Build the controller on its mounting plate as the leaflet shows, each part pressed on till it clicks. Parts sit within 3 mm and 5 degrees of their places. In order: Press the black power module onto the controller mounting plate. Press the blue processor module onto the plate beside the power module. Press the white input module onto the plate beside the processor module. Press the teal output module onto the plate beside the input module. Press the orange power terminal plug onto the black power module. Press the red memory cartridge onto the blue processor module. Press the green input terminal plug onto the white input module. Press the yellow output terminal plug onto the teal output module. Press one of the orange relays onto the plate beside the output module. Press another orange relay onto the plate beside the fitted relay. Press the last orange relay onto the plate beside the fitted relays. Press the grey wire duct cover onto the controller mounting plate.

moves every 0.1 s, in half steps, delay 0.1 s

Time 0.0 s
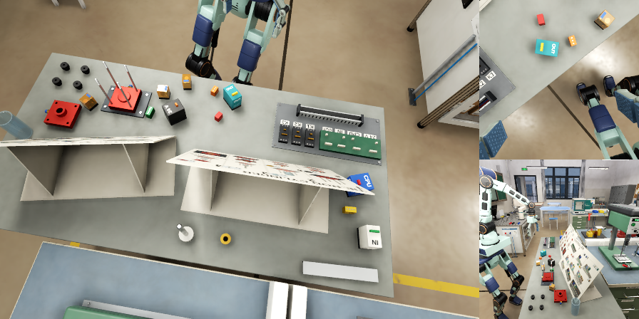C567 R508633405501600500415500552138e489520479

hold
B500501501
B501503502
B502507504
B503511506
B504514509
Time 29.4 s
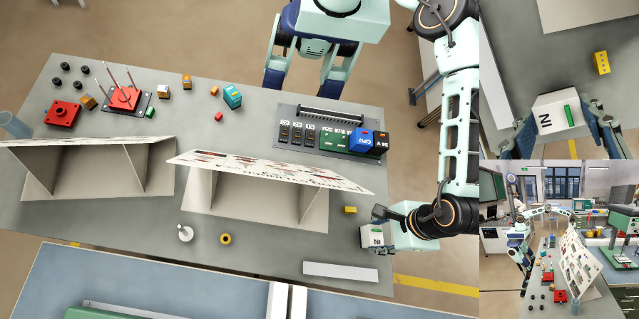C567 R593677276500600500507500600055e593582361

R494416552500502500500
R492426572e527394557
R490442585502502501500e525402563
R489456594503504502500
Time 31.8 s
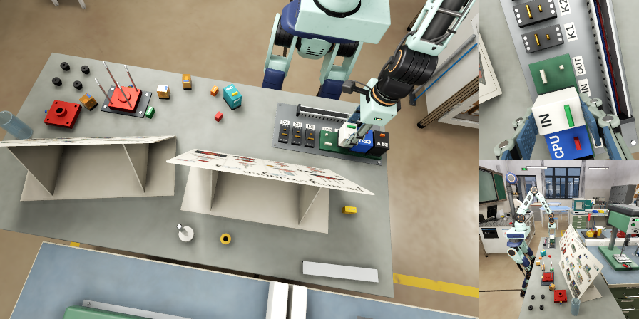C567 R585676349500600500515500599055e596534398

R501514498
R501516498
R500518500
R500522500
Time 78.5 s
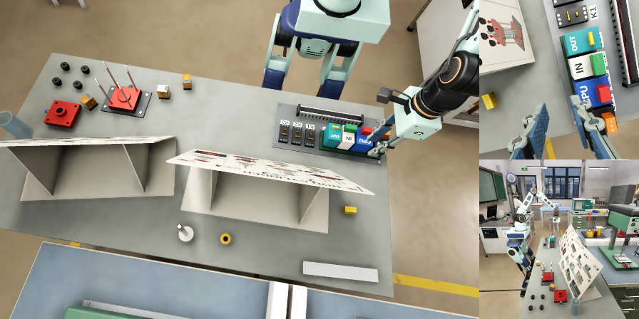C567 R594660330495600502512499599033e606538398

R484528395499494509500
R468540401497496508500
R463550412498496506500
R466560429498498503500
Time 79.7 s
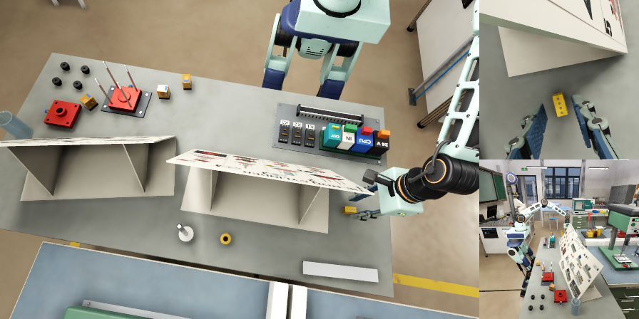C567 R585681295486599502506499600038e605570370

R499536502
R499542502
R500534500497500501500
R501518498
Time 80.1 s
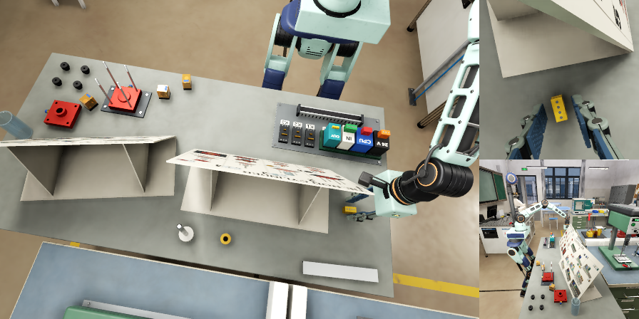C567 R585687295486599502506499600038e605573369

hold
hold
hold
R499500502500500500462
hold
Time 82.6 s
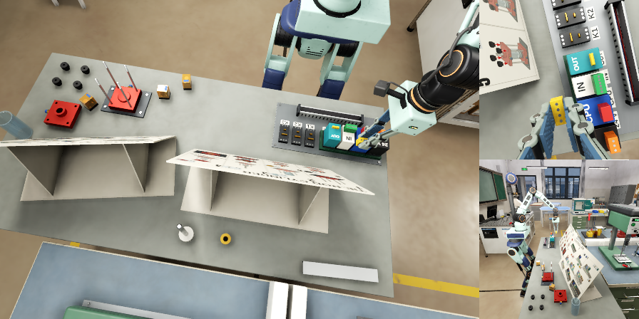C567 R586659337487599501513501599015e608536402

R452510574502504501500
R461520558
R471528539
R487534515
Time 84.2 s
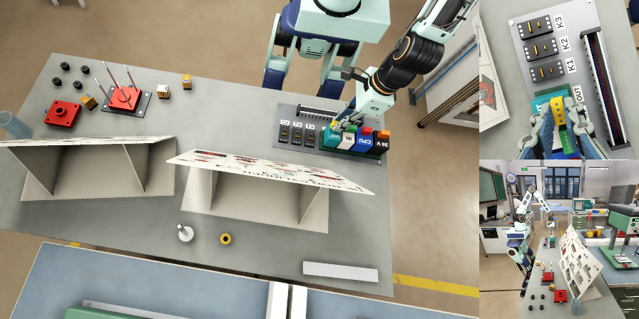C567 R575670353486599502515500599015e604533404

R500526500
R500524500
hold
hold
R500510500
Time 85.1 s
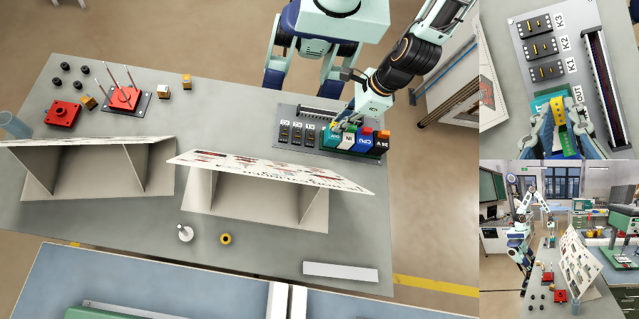C567 R575671353486599501515501599015e603533404

R500496500500500500513
hold
hold
hold
R501490498
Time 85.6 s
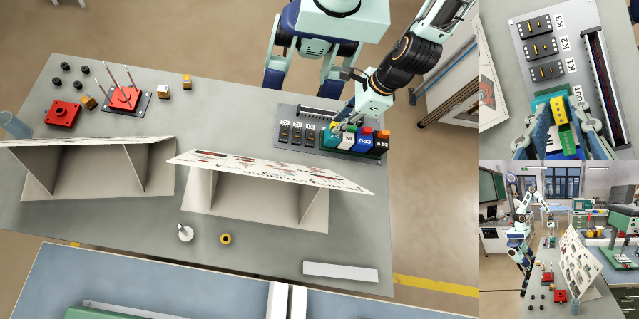C567 R575670353486599501515501599028e603533404

R502470501
R488460507500500500507
R465466512
R437476522501498498514
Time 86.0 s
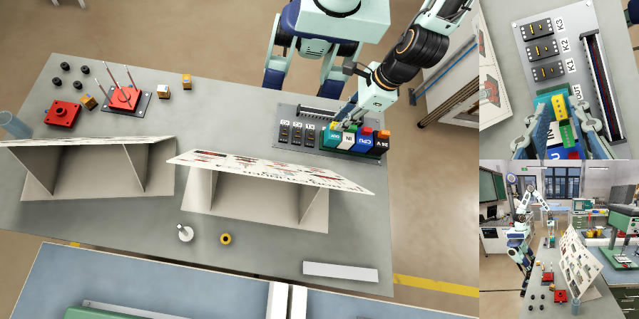C567 R574665354486599501515501599028e602530408

R411482534501496498500
R391488542499494497521
R385492545501494496500
R382496546502494497508
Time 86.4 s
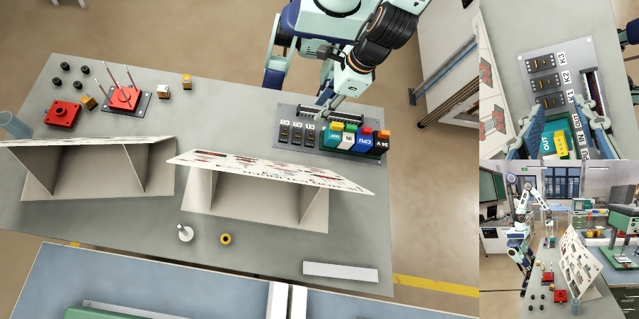C567 R556661360488599500512501599048e590525411

R384498547502492497500
R383500548502492497500
R378502548499492497500e443506481
R379506546499492497500e442510475
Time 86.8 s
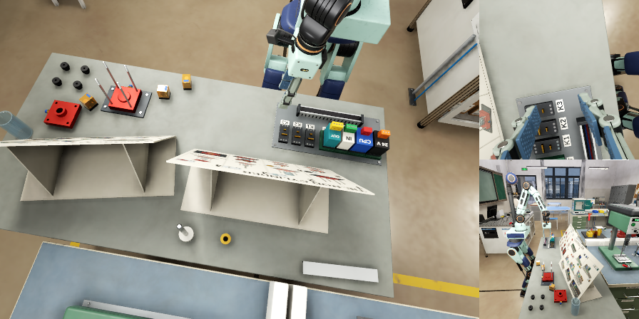C567 R530660370492600500506500600056e575523411

R382508546502492497500e433516474
R384510547502492497500e428520475
R382512546502492497500
R382514546502492497500
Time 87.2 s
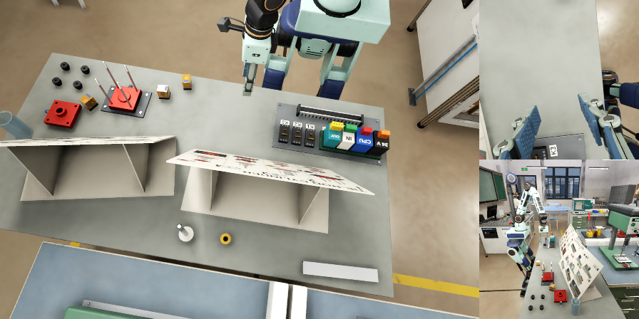C567 R504662380496600500500500600056e560527406

R382518546499494497500
R388522544499494497500
R390528544501494498500
R405532537500496500500
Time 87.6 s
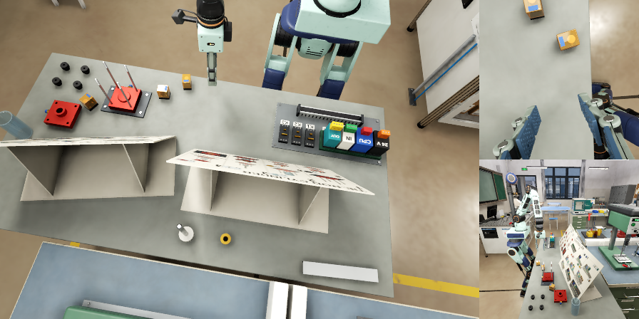C567 R475666391500600500494500600056e536537401

R420536533500498500500
R447536522500498500500
R468536512499498502500
R485526504
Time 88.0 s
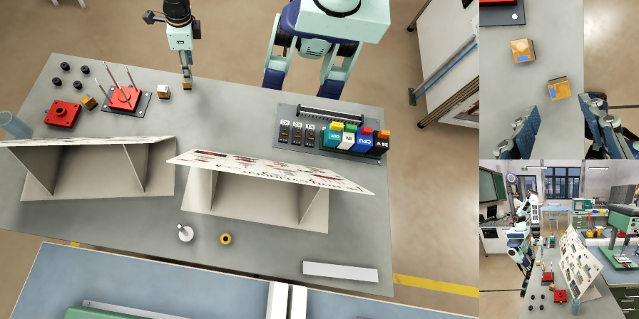C567 R461673397501600501492499600056e525545400

R497512501
hold
hold
hold
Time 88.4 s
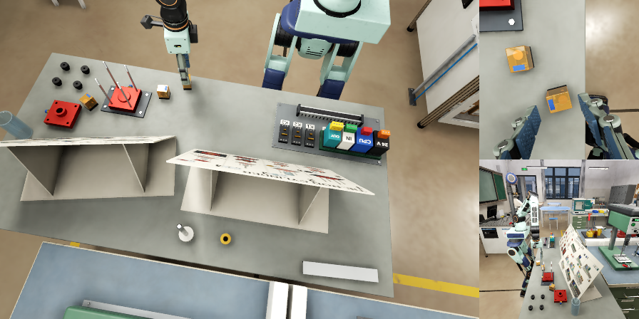C567 R459677398500600500492500600056e522547400

R497514501
R494530501
R497540501
R498540499
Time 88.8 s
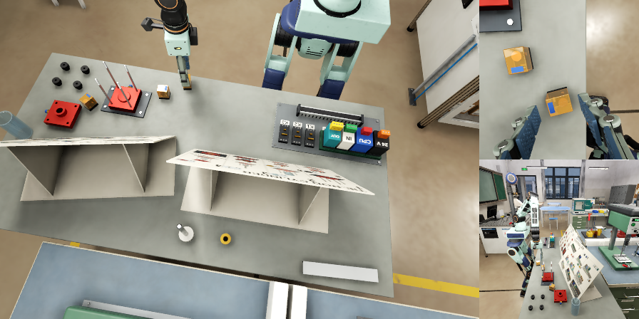C567 R458680398500600500492500600056e521549400

R499534502
R500526500
R500514500
R500504500
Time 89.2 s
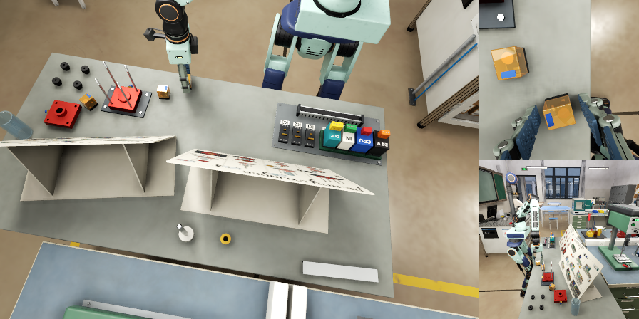C567 R458687398500600500492500600056e517553399

hold
hold
R500500500500500500460
R500500500500500500460
R500500500500500500460
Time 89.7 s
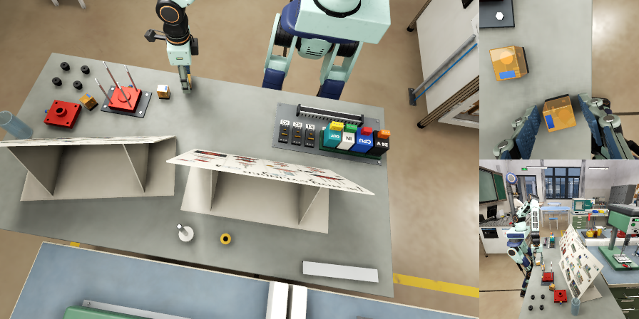C567 R458688398500600500492500600051e517553399

R500500500500500500460
R500500500500500500461
hold
hold
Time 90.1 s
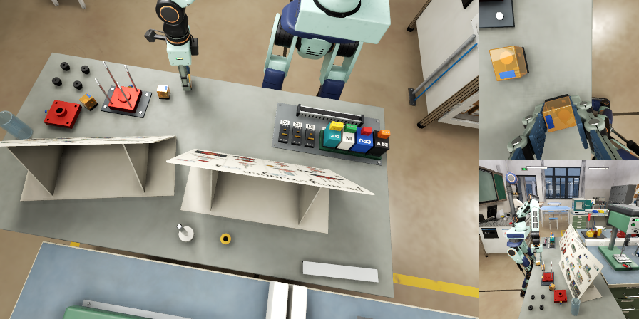C567 R458688398500600500492500600033e517553399

hold
R500488500
R501470498
R516458491500492500500
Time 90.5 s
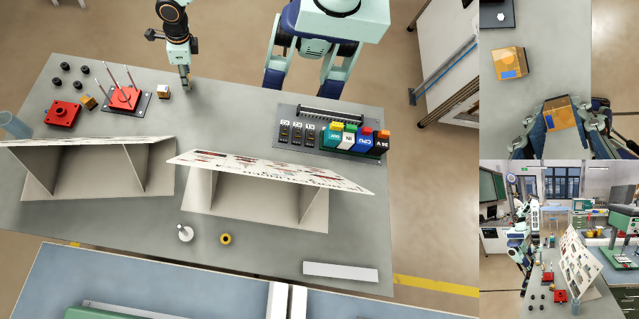C567 R458686398500600500492500600033e517553399

R541454482501478498500
R565456472501462498500
R585462461501446498500e564450505
R592470456501434498500e562454508
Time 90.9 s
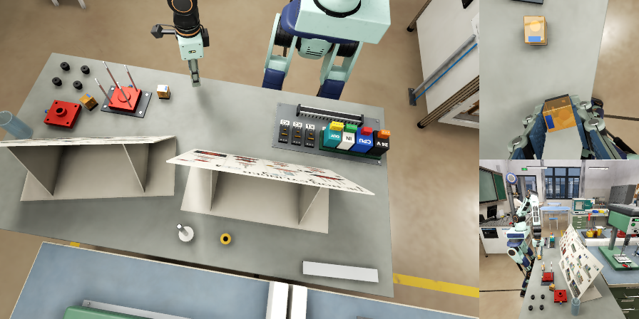C567 R468677393500600500471500596033e526544401

R589478459501430498500e553460514
R584484462499428497500e545468516
R581488463499430497500e538472516
R578490464501430498500
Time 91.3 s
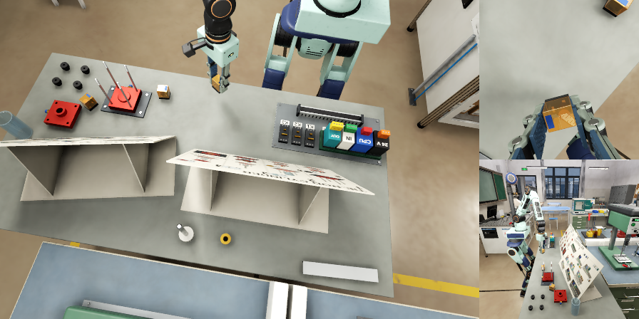C567 R488672384500600500425500567033e539535403

R574492466501430498500
R574494466501430498500
R571496466499430497500
R574496466499430497500
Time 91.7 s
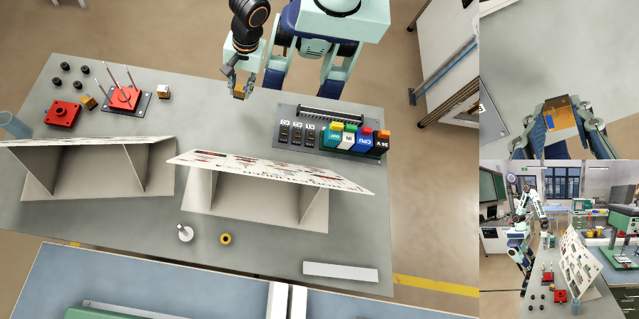C567 R504670377499600500402499519033e546530406

R573496467501430498500
R574498466500428500500
R571500466498430499500
R574500466499432497500
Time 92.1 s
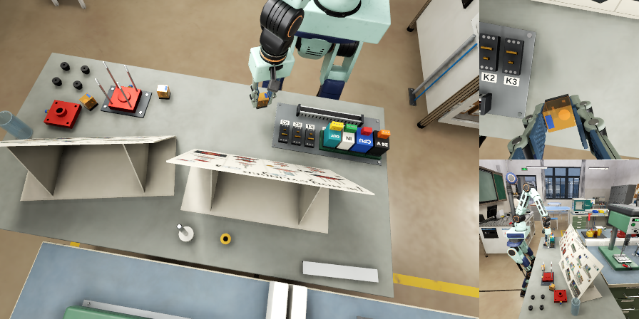C567 R521670370499600500406499465033e551527408

R578500464499430497500
R582502461501428498500
R585506461500430500500
R587510460498432499500
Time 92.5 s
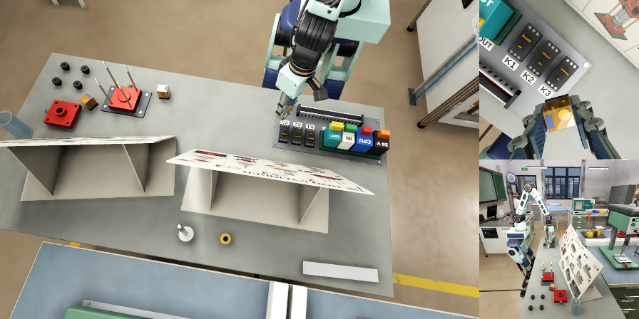C567 R538670362500600501438500422033e555527407

R587512460499438497500
R581518463501446498500
R566524470500460500500
R545530480498476499500
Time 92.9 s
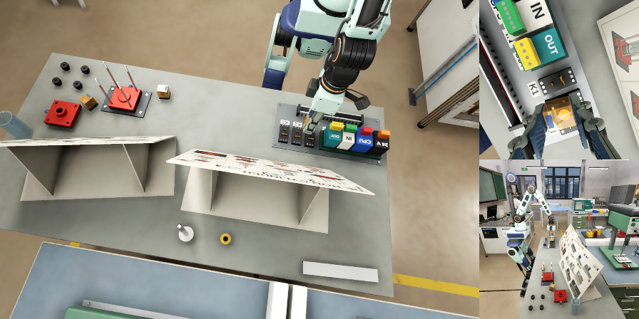C567 R556674354499600501478501403033e559529401

R520534492498490499500
R503528499
hold
hold
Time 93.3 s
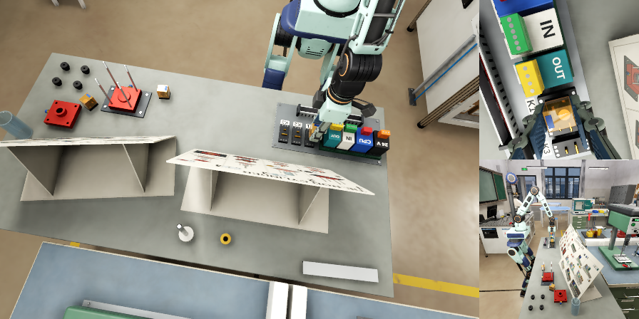C567 R560680352500600500485500401033e560533394

hold
hold
R499506502498498499500
R499512502497498498500
R499514502
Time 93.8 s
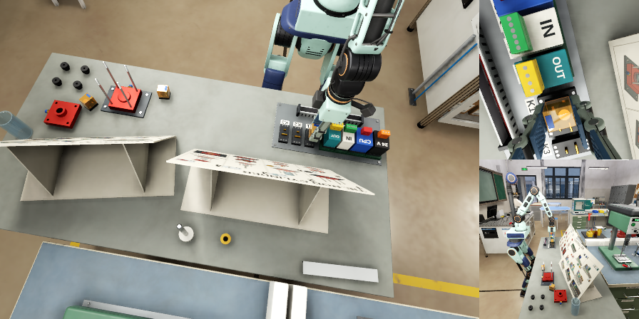C567 R560680352500600500486500401033e560533394

R500516500
R500520500
R500522500
R500528500
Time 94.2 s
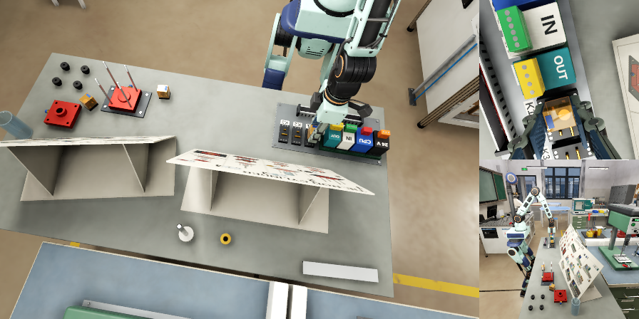C567 R560683352501600499486499401033e559535392

R500530500
R500528500
hold
hold
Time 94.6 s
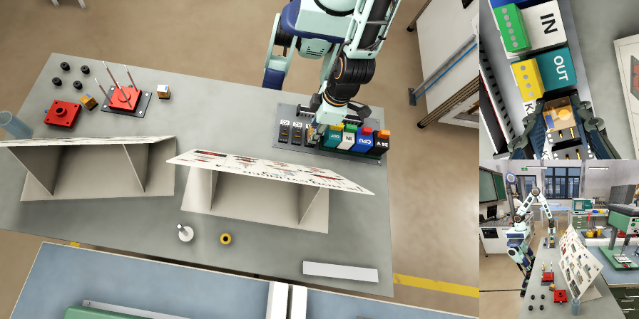C567 R560684352501600499486499401033e559536391

R500512500
R500500500
R500496500
hold
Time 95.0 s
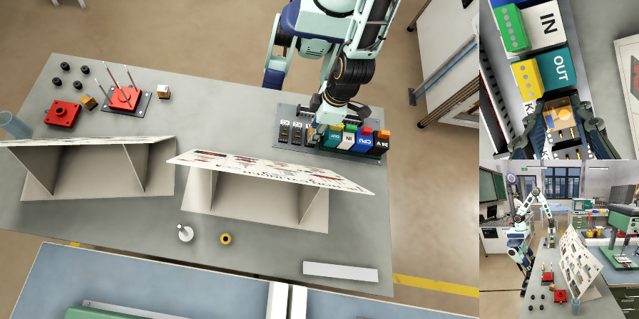C567 R560684352501600499486499401033e559536392

hold
R500496500501500498513
hold
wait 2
R500490500
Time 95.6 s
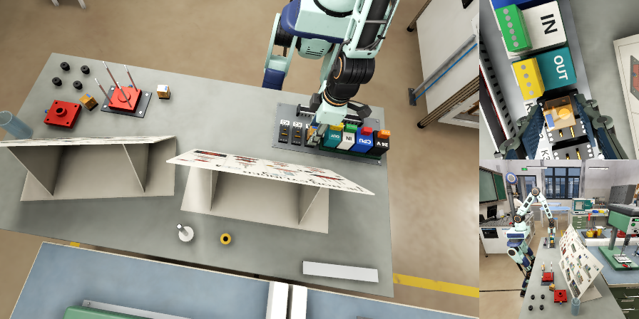C567 R560683352501600499486499401046e558535392

R500470500
R496446499e512470542
R487428498500502500500e509464557
R467422499500504500503
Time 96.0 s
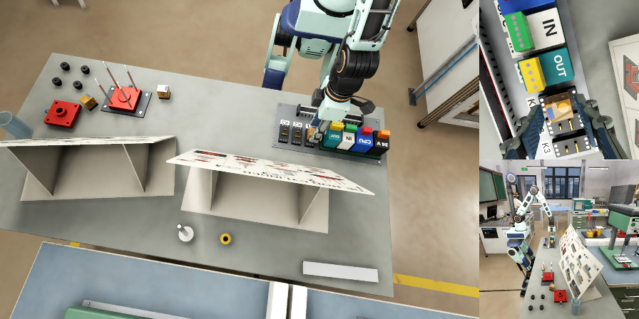C567 R560677352501600499486499401046e560532397

R437428501502504501500
R415440500502506501504
R403450500502508501500
R398460501502510501503
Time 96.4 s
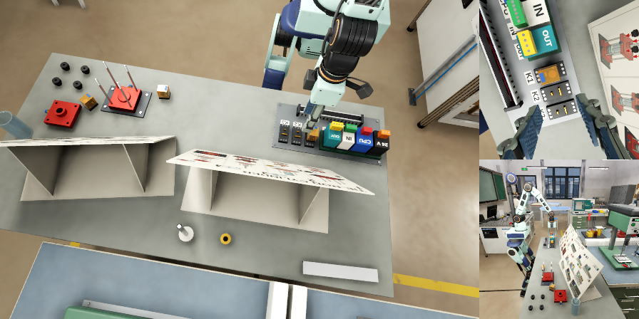C567 R548661352501600499483499402051e558525410

R395468499502512501500
R393474500502512501500
R392476502502512501500
R393480500500512500500
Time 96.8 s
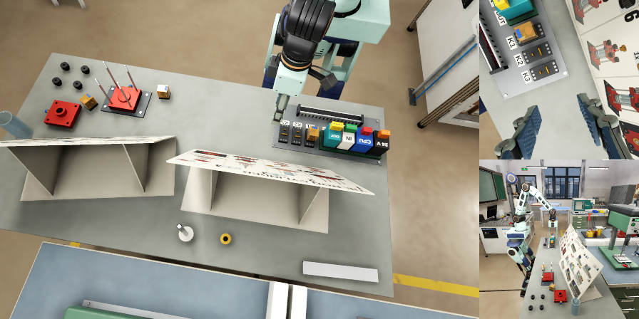C567 R525653352501600500475500403054e551526412

R393484500499512502500
R391488501501512503503
R392488499501512503500
R392492499502512501500
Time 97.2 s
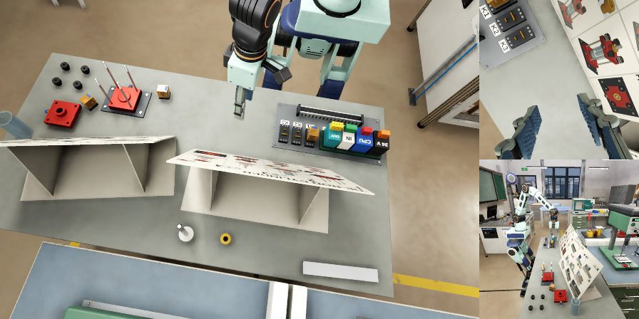C567 R501649352501600500466500406057e542529411

R393494500502510501500
R396496500499510502500
R408498500499508502500
R430500500499506502500
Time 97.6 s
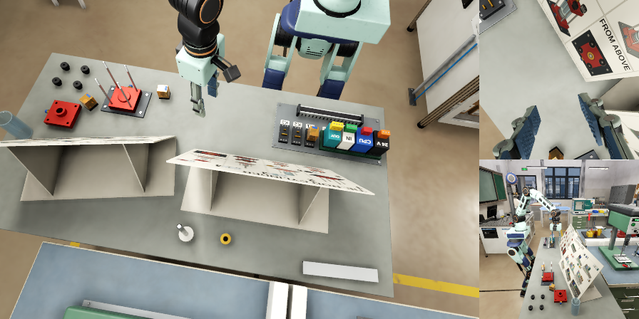C567 R478647352501600500458501409057e531537407

R448500498
R468500500
R486500500
hold
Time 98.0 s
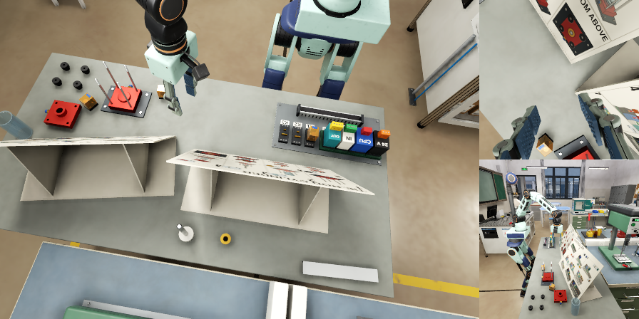C567 R465647352501600500456500410057e524542406

hold
hold
B500499500
B500494500
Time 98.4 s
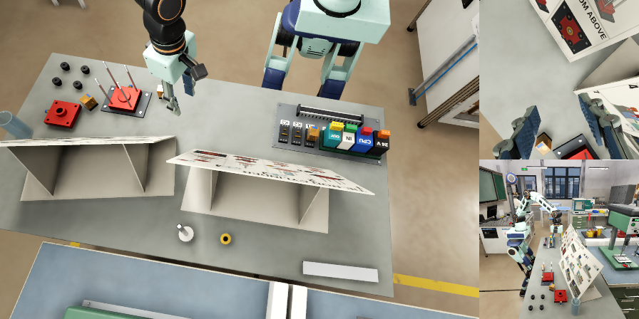C567 R465647352500600500456500410057e524542406

B500488500
B500481500
B500476500
B500472500
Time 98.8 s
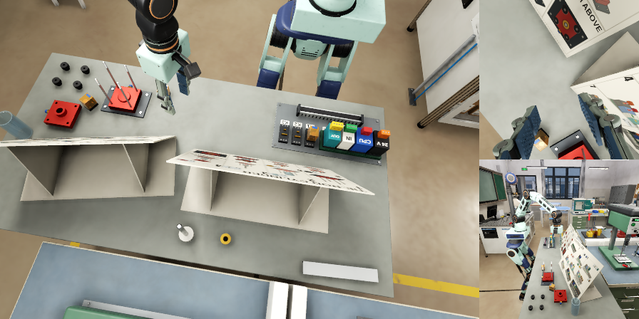C567 R461647352500600500456500410057e520542406

B501469500
B501467500
B500465500
B500466500
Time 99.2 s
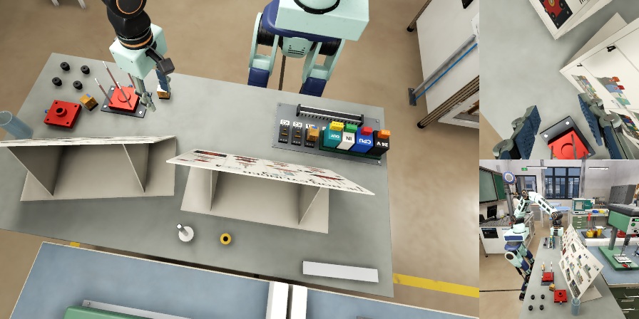C567 R447647354500600500456500410057e506542408

B500469500
B500471500
B500475500
B501480500
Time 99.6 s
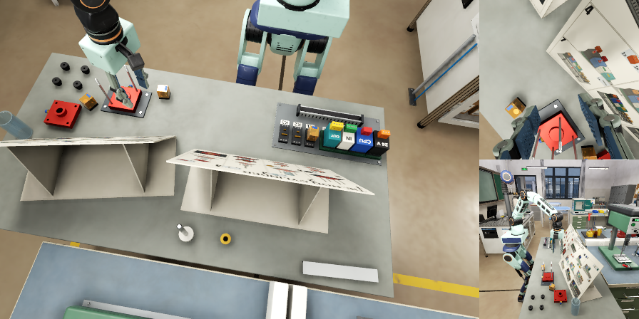C567 R433647356500600500456500410057e492542410

B501486501
B500492501
hold
hold
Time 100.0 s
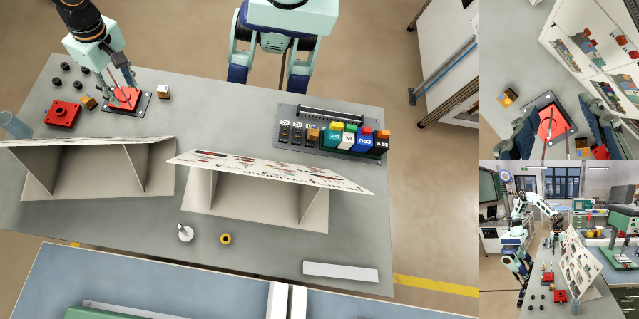C567 R426648357500600500456500410057e486542411

hold
hold
hold
R484496506
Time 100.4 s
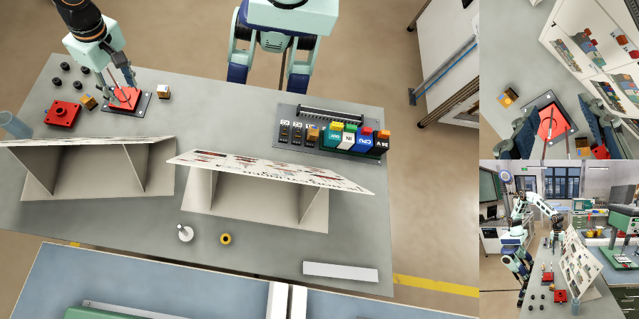C567 R427647357500600500456500410057e486542411

R465494512500502500500
R441494523500506500500
R424494530500510500500
R413496533500510500500
